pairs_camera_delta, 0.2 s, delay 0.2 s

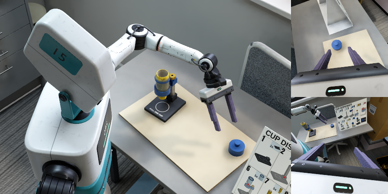R -55 359 1352, 58 3 81, 46 81 -36, 128. L 318 105 1903, 31 91 28, -84 40 -36, 72. Base. Camera 1590, -2 -69 -73

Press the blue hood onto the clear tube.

R: position x=+0 y=+0 z=+0 rotation rx=+0.0 ry=+0.0 rz=+0.0 | L: position x=+39 y=+34 z=-6 rotation rx=+0.3 ry=+1.3 rz=+1.1 | base forward=+0 left=+0 turn_left=+0.0
